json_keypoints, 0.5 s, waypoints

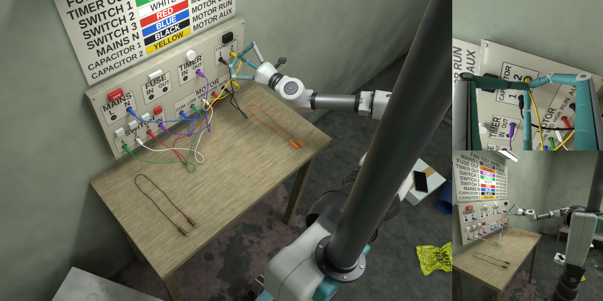R 736 -421 254, 100 1 -4, -4 23 -97, 3, tips 0 -4 166, 8 4 167, -9 5 167. Base. Camera -17 295 1036, 44 -41 -80, -66 -75 1
{"arm": {"points": [615.7, -421.5, 258.7, 736.0, -423.4, 265.3, 735.1, -418.2, 243.0], "thumb": [0.0, -4.0, 166.0], "index": [8.3, 4.3, 166.7], "middle": [-9.0, 4.8, 166.9]}, "base": [0.0, 0.0, 0.000]}

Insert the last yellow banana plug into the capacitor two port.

{"arm": {"points": [626.9, -420.5, 256.7, 747.2, -422.4, 261.9, 746.5, -417.9, 242.4], "thumb": [0.0, -1.1, 165.0], "index": [1.4, 0.1, 164.2], "middle": [-2.1, 1.3, 164.9]}, "base": [0.1, -0.1, 0.000]}
